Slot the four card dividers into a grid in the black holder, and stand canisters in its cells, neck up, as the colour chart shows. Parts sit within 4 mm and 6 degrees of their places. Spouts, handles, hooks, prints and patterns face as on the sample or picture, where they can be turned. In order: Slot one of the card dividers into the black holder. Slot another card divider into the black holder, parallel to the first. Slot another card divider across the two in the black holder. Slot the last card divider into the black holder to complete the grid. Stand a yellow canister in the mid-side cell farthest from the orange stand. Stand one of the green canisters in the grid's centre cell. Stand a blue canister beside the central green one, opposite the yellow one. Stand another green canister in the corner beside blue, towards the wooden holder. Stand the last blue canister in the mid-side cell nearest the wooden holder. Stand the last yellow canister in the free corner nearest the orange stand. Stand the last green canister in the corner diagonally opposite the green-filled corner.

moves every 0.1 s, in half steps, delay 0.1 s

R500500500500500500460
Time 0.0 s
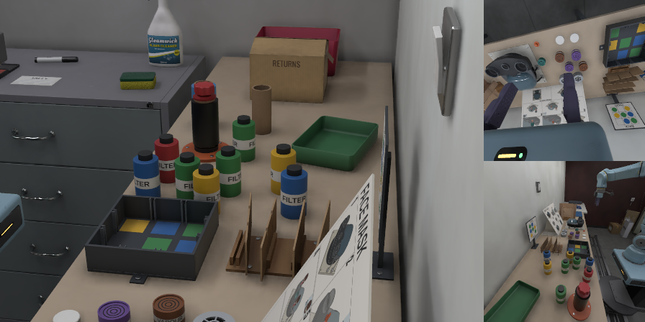C524 R418577460500600501517500599072e359521516

R509508506500494500460
R524518516500486500460
R542530528500474500460
R557542537500466500462
R564548542500462500500
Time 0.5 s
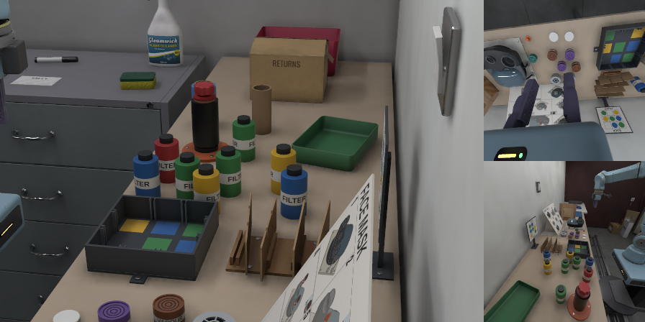C524 R424582464500600501503499600031e361521516

R566548542500460500500
R566548544500460500500
R566548544500460498500
R566548542500460498500
R566548542500462500500
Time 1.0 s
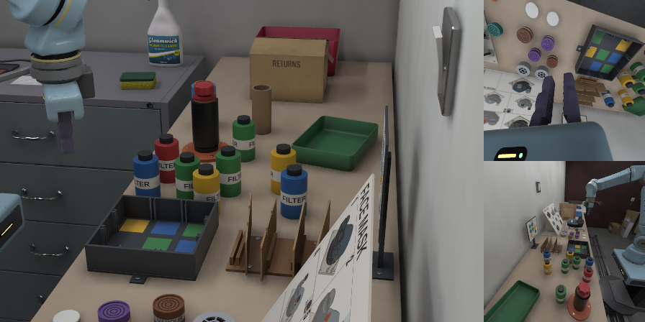C524 R443596477500600500462500593014e372525510

R566548542500462500500
R564548544500460498500
R564548542500460498500
R566548542500462500500
R566548542500462500500
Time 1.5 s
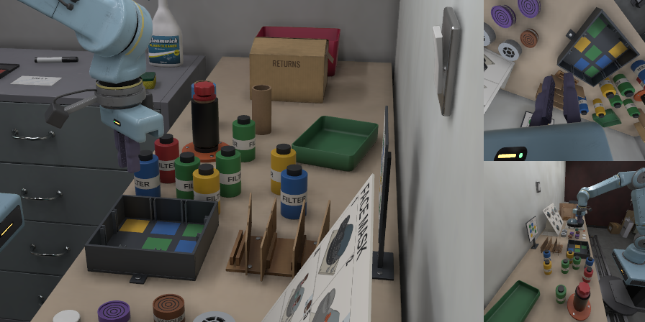C524 R459608487499600500434500575014e382529506

R564548542500460498500
R564548542500460498500
R566548544500460500500
R566548542500462500500
R564548542500462500500
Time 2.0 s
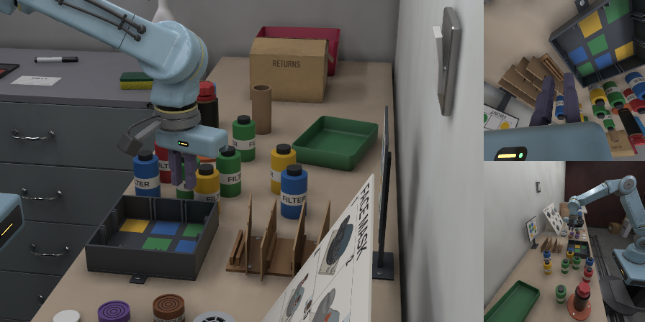C524 R477621499499600500411499546014e399539503

R564548542500462498500
R564548542500460498500
R556542536500466500500
R547534529500472500500
R528520519500482498500
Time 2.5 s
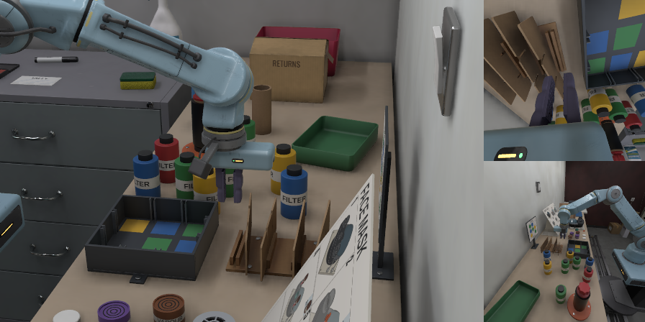C524 R494635510499600500401499511014e418555504

R512508508
hold
hold
R500502500
R511508502500498500500
R522516506
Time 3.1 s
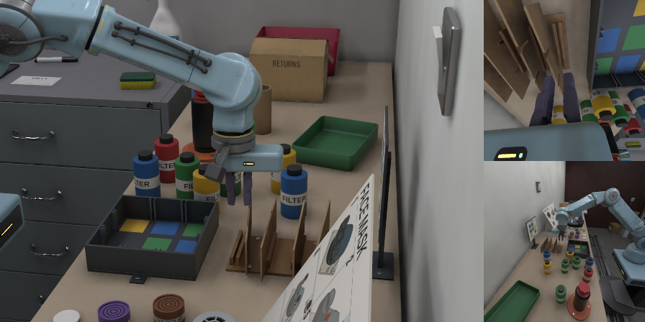C524 R496636511500600500400500507014e420557504

R522530506500498500500
R515540503
R510540500
R506534501
R504518499
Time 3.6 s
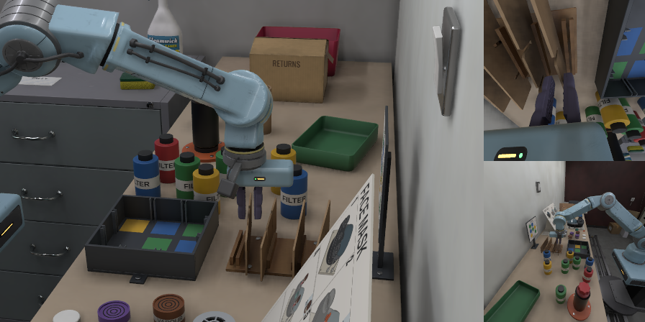C524 R500644512500600500400500506014e424563505

R502506500
hold
hold
R500500500500500500486
hold
hold
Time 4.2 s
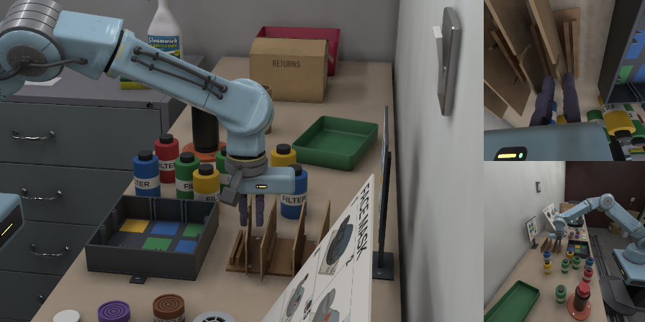C524 R501646512500600500400500506014e425564504

hold
hold
hold
R500490500
R500474500
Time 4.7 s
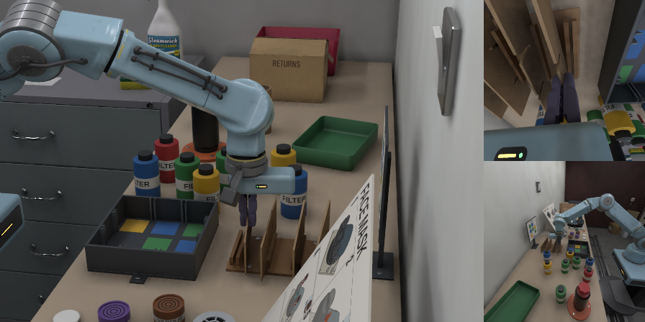C524 R501646512500600500400500506002e425564504

R496456501
R492444502e482476500
R472442504498502500500
R440456506498504500500
R414470509498506500500
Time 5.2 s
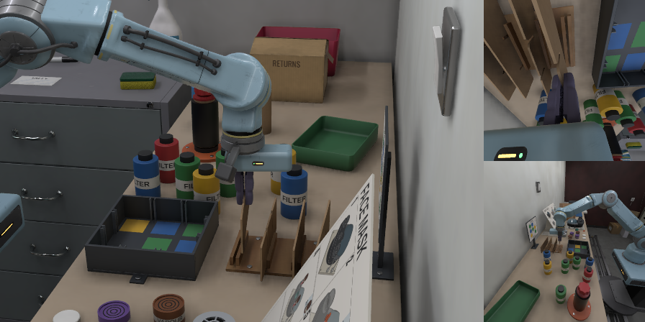C524 R496634513500600499400500507002e417554505

R404484511496508503500
R402492512496508503500
R400496512496508501500
R400498510496506501500
R404502511496506503500
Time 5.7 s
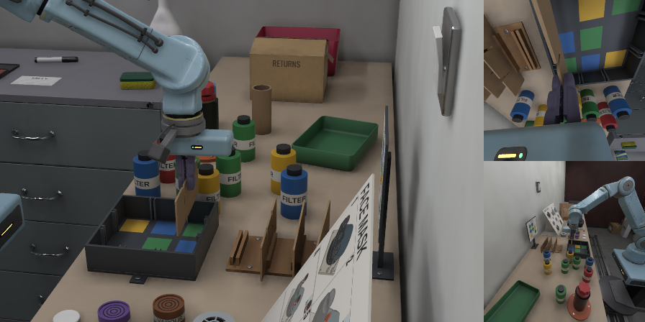C524 R473630515500600496401500513002e402540507

R416506511498506502500
R440510508498504500500
R470510504498502500500
R488506502
R498502500
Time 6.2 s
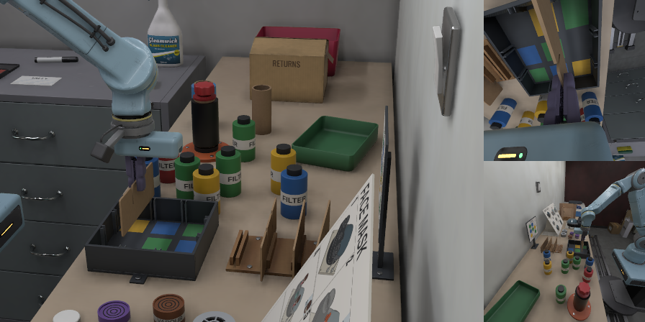C524 R454632518499600493402500518002e390531511

hold
hold
R500508500
R500514502
R501514504
R501512504502500500500
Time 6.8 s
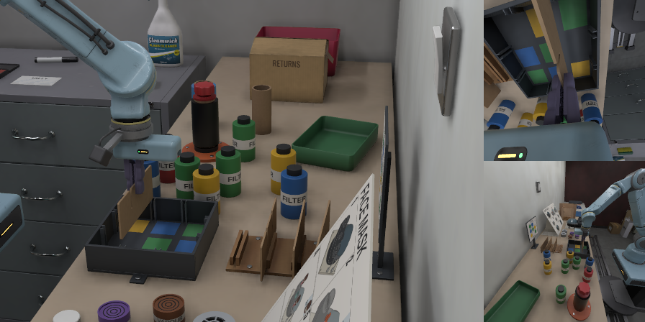C524 R454634518499600494402500518002e391532511

R502512502504500499500
R502514498506500499500
R499526496508500498500
R499536496508500498500
R500538498
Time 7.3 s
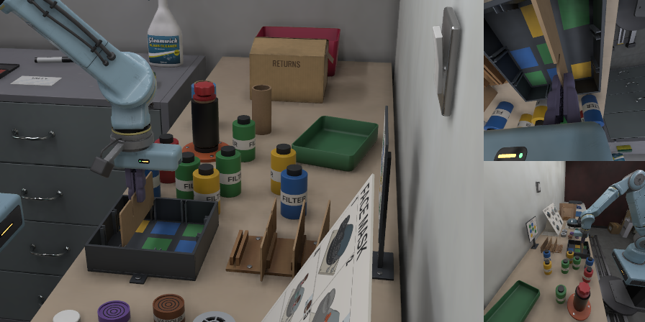C524 R454638518499600498402500517002e393534508

R500534500
R500528500
R500518498
R500508500
hold
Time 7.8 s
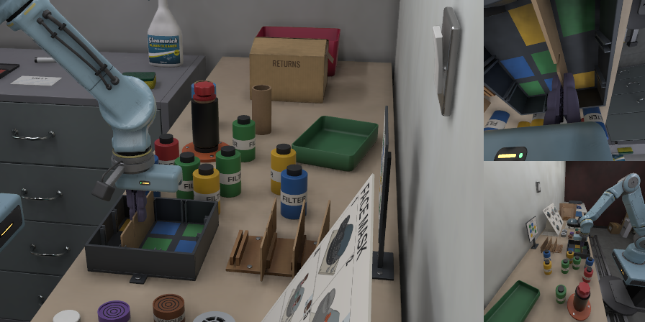C524 R454646518499600500402500518002e397537506

hold
R500504500500500500510
R500504500500500500508
hold
hold
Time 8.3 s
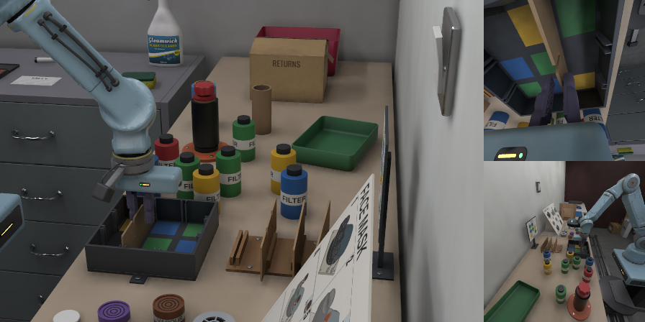C524 R454647518499600500402499518014e398537506

R500488500
R498470500
R498454500
R500450500
R522458496
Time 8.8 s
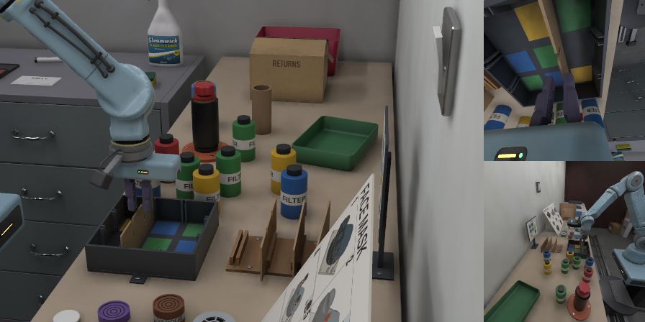C524 R454638518500600500402500518014e393534508

R555476491
R585492485
R598498482e565550477
R605500483
R606502480
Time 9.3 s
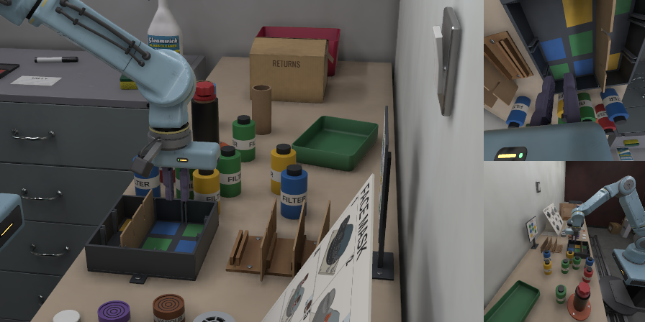C524 R475635514499600500402499518014e405543504

R609502482
R608504480
R593504483
R569504486
R542500494
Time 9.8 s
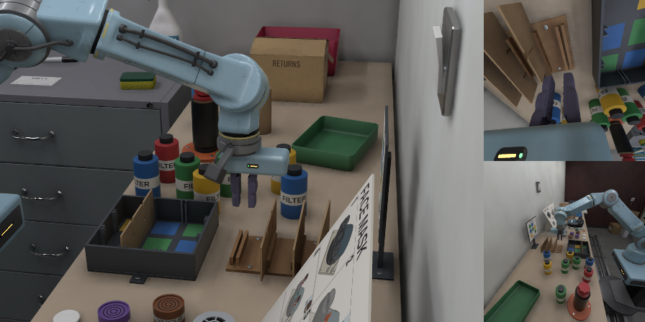C524 R500636510499600500402499518014e421558504

R518500496500500498500
R502500500
hold
hold
R514506497
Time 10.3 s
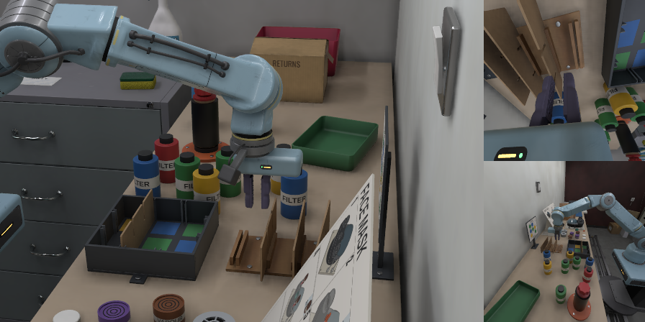C524 R503636509500600500402500517014e424563505

R525514495
R527530494
R520540496
R512540498
R508532498
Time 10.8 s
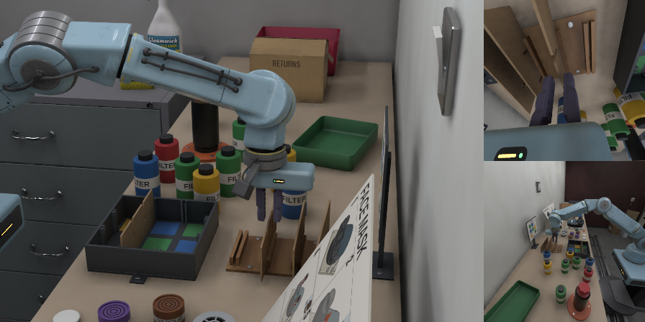C524 R508644508500600500402500517014e430571505

R504518499
hold
hold
hold
R500500500500500500486
hold
